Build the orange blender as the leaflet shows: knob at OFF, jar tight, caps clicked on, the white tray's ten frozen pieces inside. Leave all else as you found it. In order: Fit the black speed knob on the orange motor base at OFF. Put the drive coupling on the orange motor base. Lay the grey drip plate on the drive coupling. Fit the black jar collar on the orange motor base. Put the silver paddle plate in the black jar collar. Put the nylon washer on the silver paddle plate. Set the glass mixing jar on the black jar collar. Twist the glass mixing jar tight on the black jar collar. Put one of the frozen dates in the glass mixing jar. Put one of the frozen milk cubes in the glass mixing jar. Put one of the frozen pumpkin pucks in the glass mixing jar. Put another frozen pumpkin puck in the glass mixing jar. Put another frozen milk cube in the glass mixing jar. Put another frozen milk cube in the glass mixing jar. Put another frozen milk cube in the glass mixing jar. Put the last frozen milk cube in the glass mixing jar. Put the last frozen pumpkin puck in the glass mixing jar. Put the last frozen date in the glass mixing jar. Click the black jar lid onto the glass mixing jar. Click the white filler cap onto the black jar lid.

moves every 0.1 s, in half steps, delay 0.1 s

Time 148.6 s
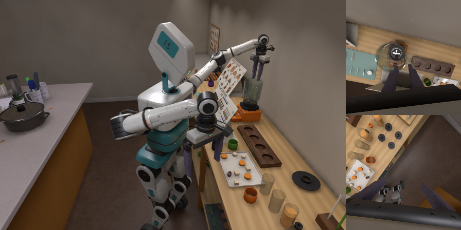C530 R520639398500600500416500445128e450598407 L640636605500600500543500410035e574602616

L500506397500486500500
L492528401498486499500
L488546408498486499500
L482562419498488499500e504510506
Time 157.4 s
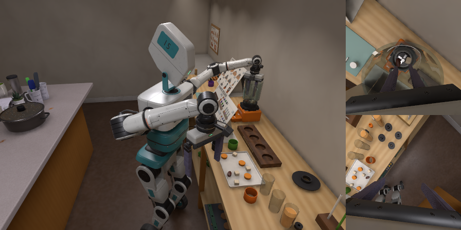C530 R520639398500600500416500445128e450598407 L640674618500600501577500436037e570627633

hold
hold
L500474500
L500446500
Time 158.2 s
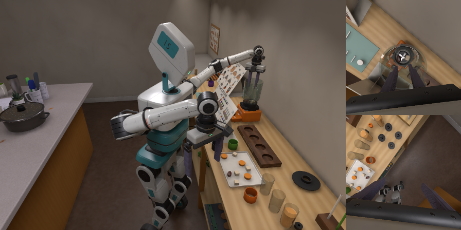C530 R520639398500600500416500445128e450598407 L640658618500600500577500436037e572620629

L484416453500502500500e491426468
L476438425500502500504e488444477
L473470407500502500500
L471498400500504500500
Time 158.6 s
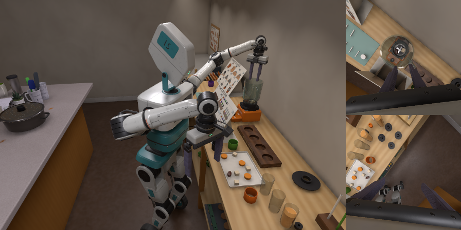C530 R520639398500600500416500445128e450598407 L637639608500600500576500435041e571605622

L472526405e512520502
L475546408499504502504
L477562415
L476568419498502499500
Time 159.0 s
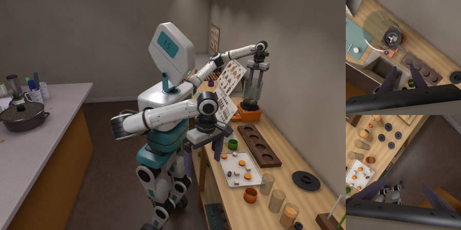C530 R520639398500600500416500445128e450598407 L631645585500600501574501433045e572606622

L475572421496502499500
L477574421497504501504
L478574419497504501500
L478570417
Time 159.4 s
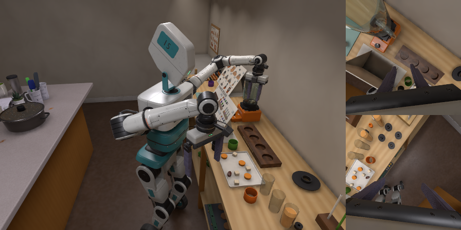C530 R520639398500600500416500445128e450598407 L625660568500600501573501431049e575610621

L476566417498502499500e526512473
L474564416498504499505
L476562412
L475556408497504501500
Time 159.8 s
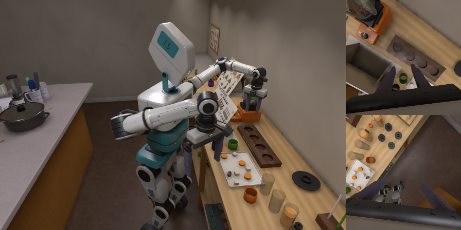C530 R520639398500600500416500445128e450598407 L621673552500600501572501430054e581611614

L473552407
L473548407498504499500
L474542405e521492427
L472538403498502499500e519492420
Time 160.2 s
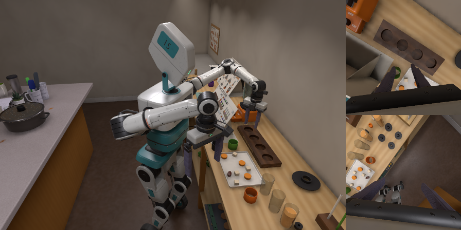C530 R520639398500600500416500445128e450598407 L615684532500600501570501428054e587610600

L473536401498504499500e517496415
L471532400498504499503e514502412
L471528400e508506410
L472526398498502499500e502510408
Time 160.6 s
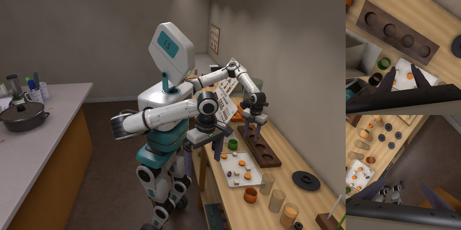C530 R520639398500600500416500445128e450598407 L609692510500600501568501427054e591609581

L472526398498504499500e496514406
L469526400e490516406
L469524400498504499500
L472524398
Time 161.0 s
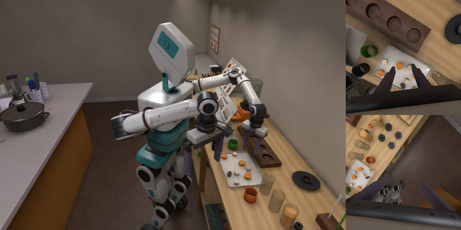C530 R520639398500600500416500445128e450598407 L601699485500600501566501425057e590612559

L472526398498504499500
L473528407
L482536438
L493540470
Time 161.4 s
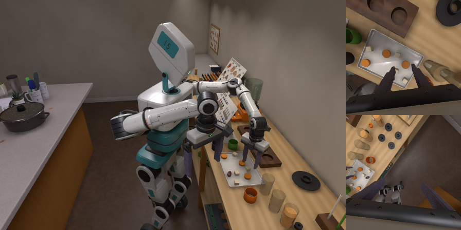C530 R520639398500600500416500445128e450598407 L595705464500600501565501424057e584620538

L501526492
L502508501
hold
hold
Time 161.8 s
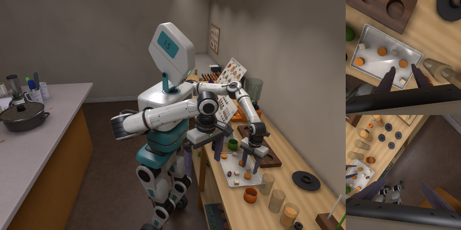C530 R520639398500600500416500445128e450598407 L594710462500600500565500424057e583624534

hold
hold
L500500500
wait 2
L500514500
L502530501
L501546503499500502500
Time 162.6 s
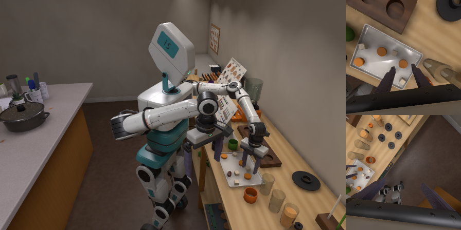C530 R520639398500600500416500445128e450598407 L595710462500600500565500424057e583624534

L502554501
L502546501
L500532500
L500522500
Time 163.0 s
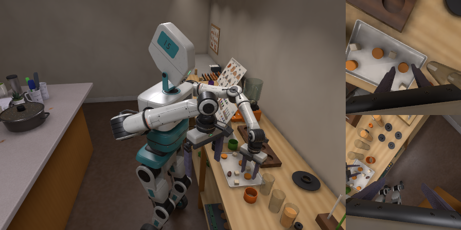C530 R520639398500600500416500445128e450598407 L595721463499600500565500424057e583630533

L500516500500500500478
L500508500
L500504500
L500502500
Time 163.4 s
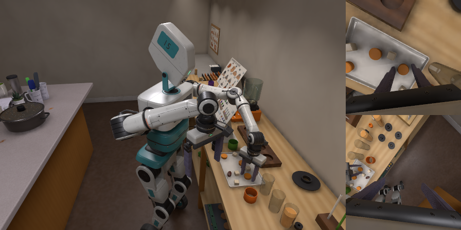C530 R520639398500600500416500445128e450598407 L595724463499600500565500424057e583632533

hold
hold
L500502500500500500496
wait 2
L499478502e499476504
L502452507e503462511
L510432533
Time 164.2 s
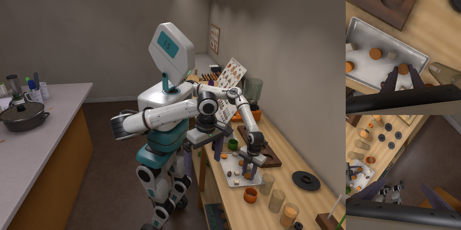C530 R520639398500600500416500445128e450598407 L595723463499600500565500424038e583631533

L516426560
L524426575
L522430581
L522430581
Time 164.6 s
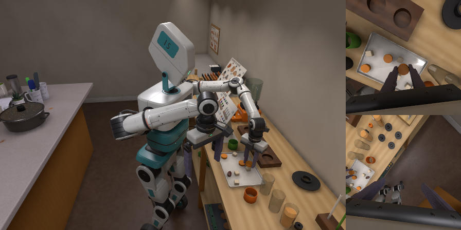C530 R520639398500600500416500445128e450598407 L598708474500600499565499424038e588619546

L522430581
L524430581
L524432581e496464577
L522432581e491464575
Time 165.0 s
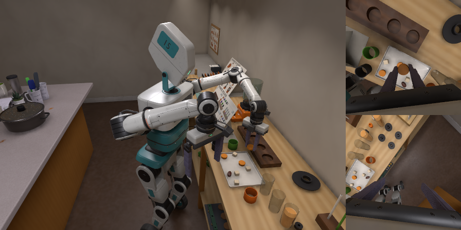C530 R520639398500600500416500445128e450598407 L603692492500600499565499424038e591610565

L522432581
L525432579
L525432579
L522430581
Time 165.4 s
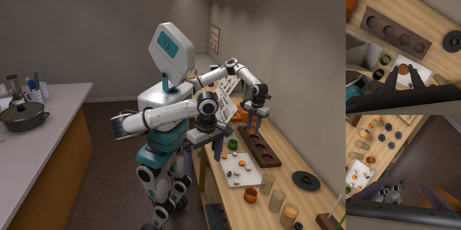C530 R520639398500600500416500445128e450598407 L608677509500600499565499424038e588604582

L522432581
L523432579
L525432579e478488548
L525432579
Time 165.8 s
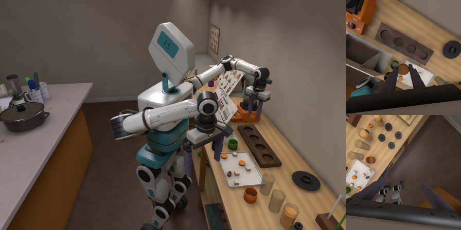C530 R520639398500600500416500445128e450598407 L613662527500600499565500424038e585603596

L523432579
L523432579
L524432581
L524432581
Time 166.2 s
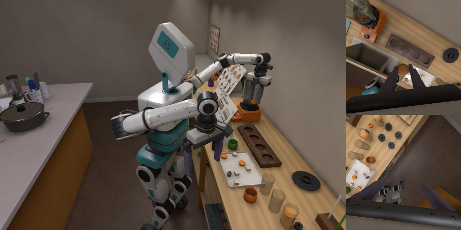C530 R520639398500600500416500445128e450598407 L618649542499600499565500424038e580601606

L522434581e482486515
L526440584e474474515
L526448588e467464512
L528462595e464466514
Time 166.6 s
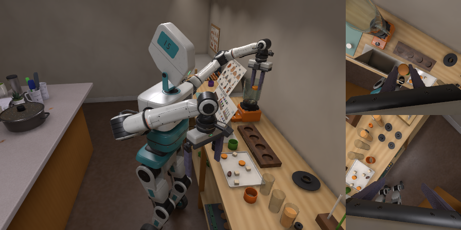C530 R520639398500600500416500445128e450598407 L624633563499600499565500424038e576599610

L529476600e470476516
L531496600e481492519
L532514603e491508522
L531528600e496522526
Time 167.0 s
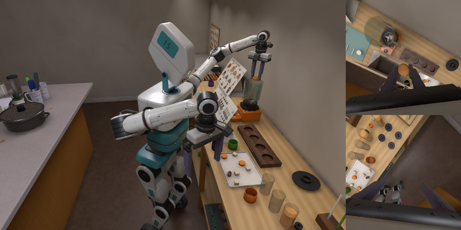C530 R520639398500600500416500445128e450598407 L630627584499600499565500424038e570594614

L530538598e502532528
L529546593e507542530
L527554586e512550529
L522566570e509558532
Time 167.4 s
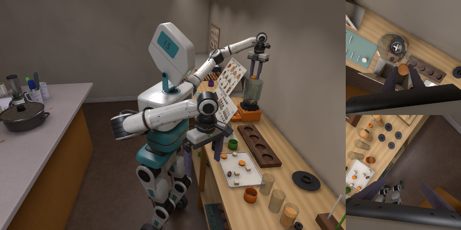C530 R520639398500600500416500445128e450598407 L636635606499600499565500424038e570601620

L516576554e506566533
L510582535e504570535
L507586519e496566532
L504588508
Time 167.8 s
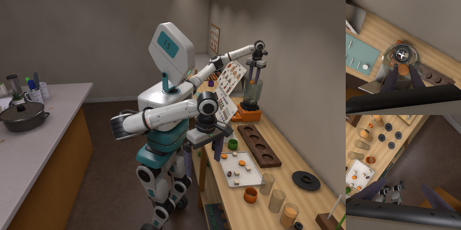C530 R520639398500600500416500445128e450598407 L640651618499600500565500424038e572615627

L500586500500500500513
L499574497
L500556500
L500530500
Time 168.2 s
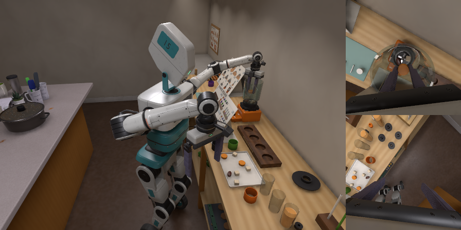C530 R520639398500600500416500445128e450598407 L640670619499600500565501424047e570625632

hold
L500500500
hold
hold
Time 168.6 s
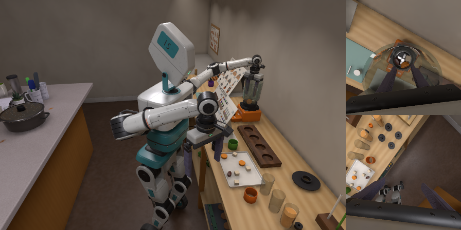C530 R520639398500600500416500445128e450598407 L640673619499600500565500424051e570627633

hold
L500476500
L500450500
L501422498
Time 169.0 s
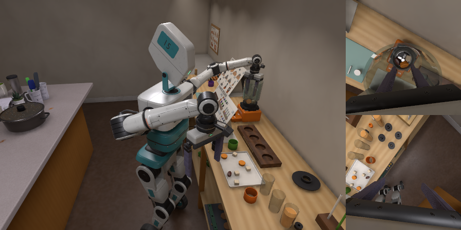C530 R520639398500600500416500445128e450598407 L640672619499600500565500424051e570626633

L501404498
L501396492e512436464
L500402481e508422456
L501416456500496500500e505424451
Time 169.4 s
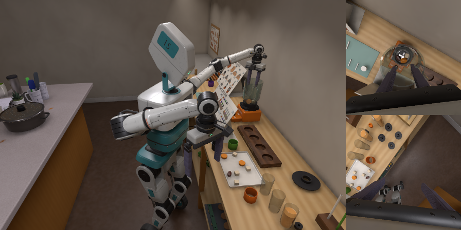C530 R520639398500600500416500445128e450598407 L640652618500600499565500424051e573616627

L504438430500492500500e508440450
L506468409502492501500
L505496401502490501503
L500528403500490500500
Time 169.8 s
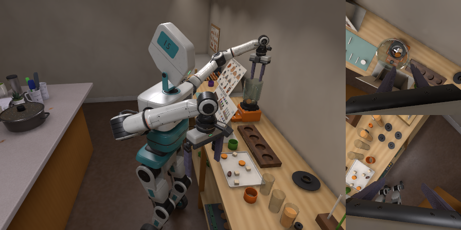C530 R520639398500600500416500445128e450598407 L641638604499600500568500427051e575603617

L493550412498490499500
L490566421498490499500
L488574425498490499500
L488576427498490499500
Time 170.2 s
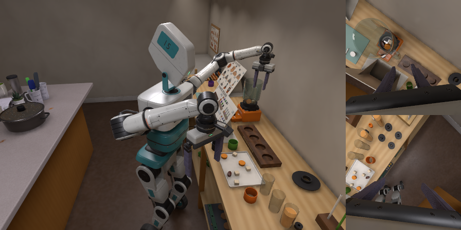C530 R520639398500600500416500445128e450598407 L640647585500600501573501432054e577605615

L488574427498490499500
L486572426498490499500
L483570423498492499503e519522487
L479568422497492501500e521522481
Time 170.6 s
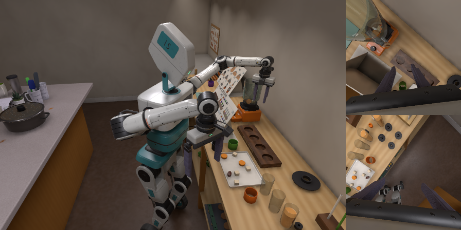C530 R520639398500600500416500445128e450598407 L637662570500600501578501437054e579609614

L476566423497490501500e524526478
L471560419498490499500
L467556418498490499500
L464550417498490499500
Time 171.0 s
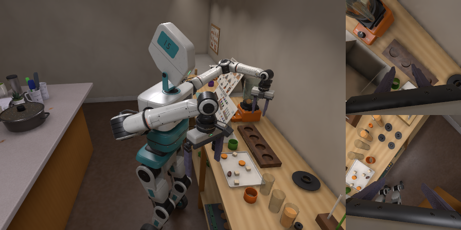C530 R520639398500600500416500445128e450598407 L632677553499600501582501443057e585613609

L461548418498490499500
L457544417498490499500e517494449
L454540416500490500500e516494444
L449534416499492502500e515496440
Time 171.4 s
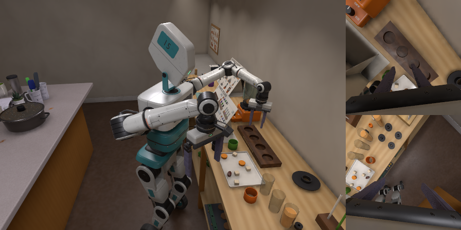C530 R520639398500600500416500445128e450598407 L623689533500600500587500451057e589613599

L445530415497492501500e511494439
L445528415498490499500
L445528417498490499500
L445528417498490499500
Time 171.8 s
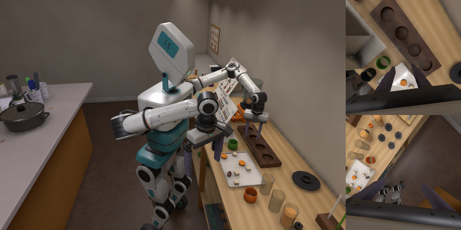C530 R520639398500600500416500445128e450598407 L611696514500600500590500457057e591612584

L445528415498492499500
L445528415499492502500e495504417
L447530422499490502500
L466536449
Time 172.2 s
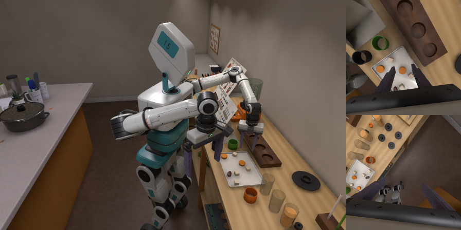C530 R520639398500600500416500445128e450598407 L599703495500600500593500463057e592613567

L486540477498498499500
L497526495
hold
hold
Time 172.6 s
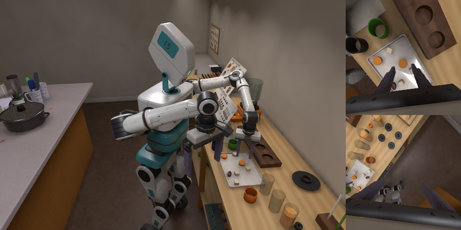C530 R520639398500600500416500445128e450598407 L594710488500600500594500466057e591616558

hold
L502500501
hold
hold
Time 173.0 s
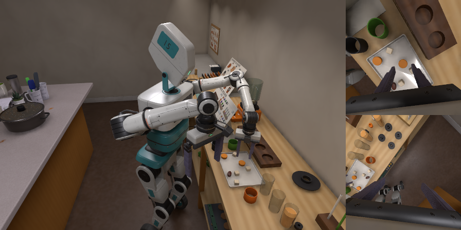C530 R520639398500600500416500445128e450598407 L594710488500600500594500466057e591616559

hold
L499514502
L499528502
L501544503
L501552503
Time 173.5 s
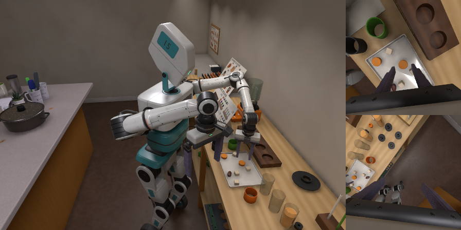C530 R520639398500600500416500445128e450598407 L594713489500600500594500466057e592618558

L499546502
L500534500
L500522500
L500516500500500500478
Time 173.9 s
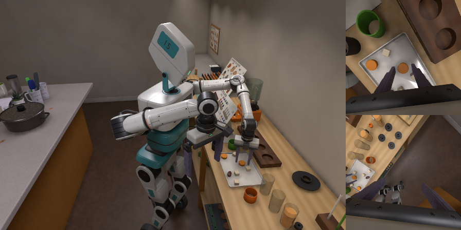C530 R520639398500600500416500445128e450598407 L595722489500600500594500466057e593623557

L500508500
L500504500
hold
hold
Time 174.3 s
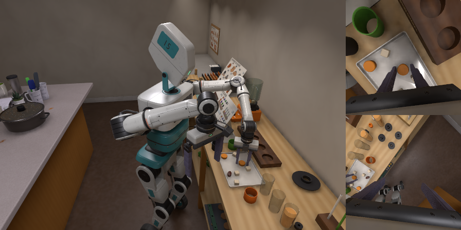C530 R520639398500600500416500445128e450598407 L595725489500600500594500466039e593624556

hold
L500500500500500500496
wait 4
L498502499
hold
hold
L499476502
L502450507e497468516
L512430529e498454539
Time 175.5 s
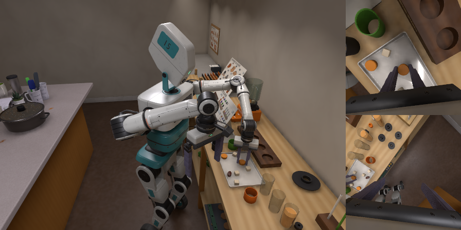C530 R520639398500600500416500445128e450598407 L594721489500600500594500466038e593623557

L519422552
L523420564
L524422569
L526422569
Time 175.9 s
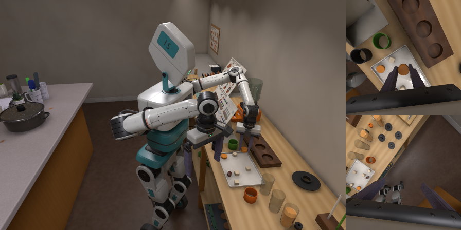C530 R520639398500600500416500445128e450598407 L599704501500600499594500466038e592613570

L526422569
L525422571
L526422569e479476567
L524424569
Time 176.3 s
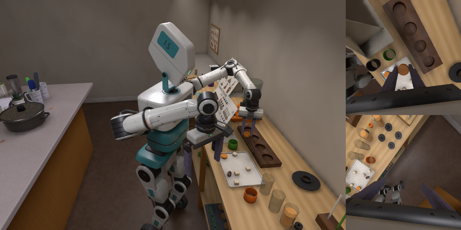C530 R520639398500600500416500445128e450598407 L604687516500600499594500466038e590608587

L526424569
L526422569
L525422571
L525424571
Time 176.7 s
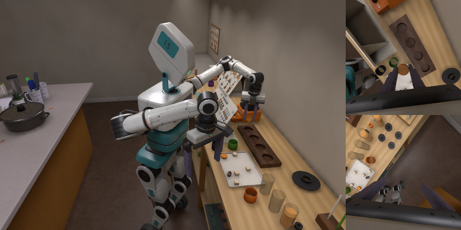C530 R520639398500600500416500445128e450598407 L610670531500600499594500466038e585605601

L527428572e477492539
L530434577e478494537
L531438581e481500534
L532444584e481504534
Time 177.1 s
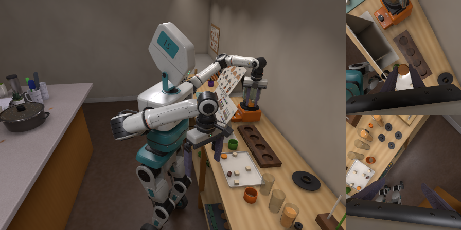C530 R520639398500600500416500445128e450598407 L615656546500600499594500466038e580604610

L533452588
L535460593
L536466596
L536474596e486508523
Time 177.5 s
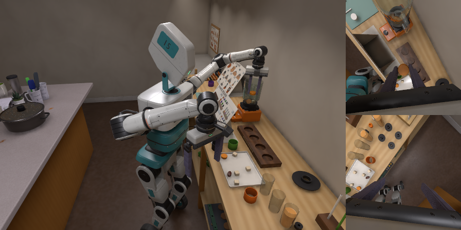C530 R520639398500600500416500445128e450598407 L623644568499600499594500466038e576606617

L538482598e481498521
L537490600e482492517
L539496601e483494513
L539500601e489496507
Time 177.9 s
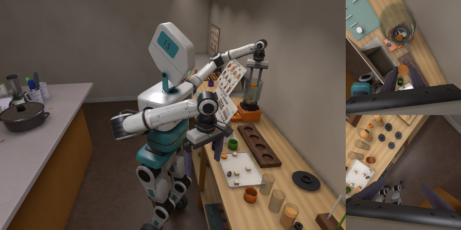C530 R520639398500600500416500445128e450598407 L631641589499600499594500466038e573607622

L539500601e496496501
L539502601
L540508599
L536528589e515520492
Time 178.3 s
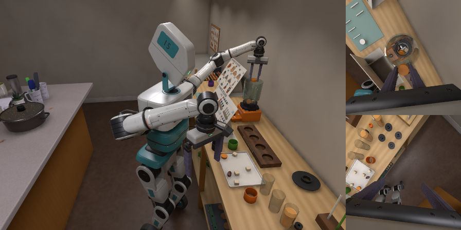C530 R520639398500600500416500445128e450598407 L638641609499600499594500466038e572606622

L531550573e516536503
L522572549e505542518
L512582527
L505586510
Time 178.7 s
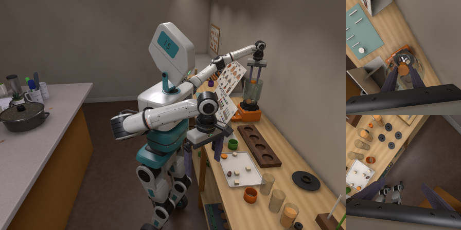C530 R520639398500600500416500445128e450598407 L644653625499600500594501466038e575612623

L501586503501500498513
L500574500
L500556500
L501530498
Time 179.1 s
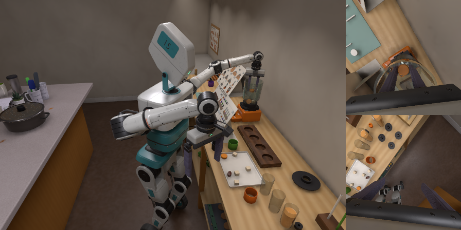C530 R520639398500600500416500445128e450598407 L644670626500600500594500466050e572622630

hold
hold
hold
hold
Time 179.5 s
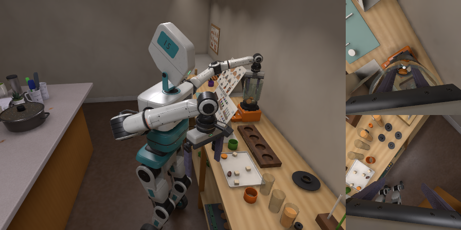C530 R520639398500600500416500445128e450598407 L644673626500600500594500466051e572624631

hold
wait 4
L500476500
L500448500
L501418498
